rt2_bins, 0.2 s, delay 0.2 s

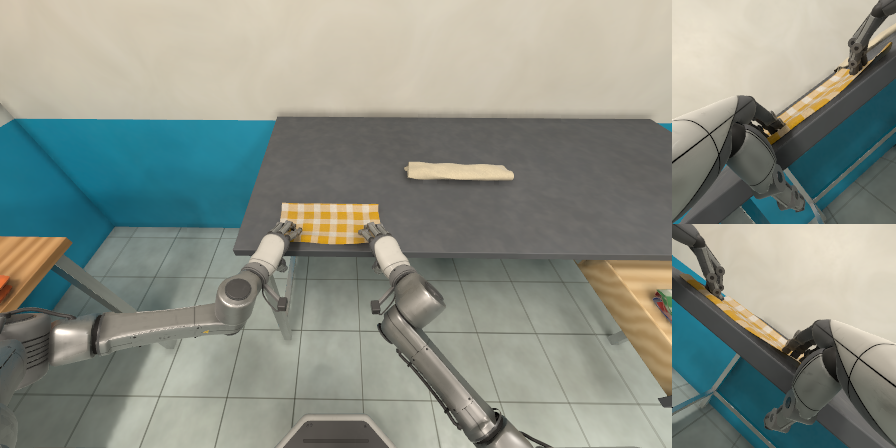R 577 -92 781, 60 20 -78, 74 25 63, 88, tips 10 0 134, 24 105 135, 6 105 135, -12 103 131. L 581 125 782, 59 -19 -79, -75 24 -62, 95, tips 10 5 134, 24 -108 136, 7 -105 135, -11 -103 131. Base. Head 0 48. Camera 132 1 1388, 67 0 -74, 0 -100 0

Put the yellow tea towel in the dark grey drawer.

0 127 128 128 130 125 128 71 128 130 128 129 127 128 128 126 128 128 126 128 126 127 129 126 123 128 48 129 123 128 128 133 128 128 130 128 128 131 128 128 128 128 128 128
